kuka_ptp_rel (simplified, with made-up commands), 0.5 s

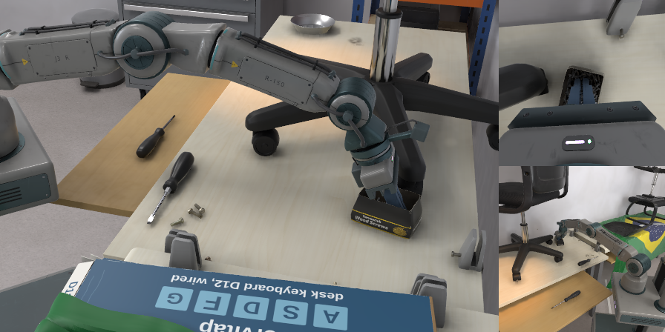R joints 42 71 -5 36 7 46 -3, 658 -562 774, 34 -31 -89, -68 -73 -1, 4. Torso joints 398. Camera -17 -1201 1411, 43 74 -52, 87 -50 1

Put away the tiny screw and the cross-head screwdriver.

GRIP(0.0)
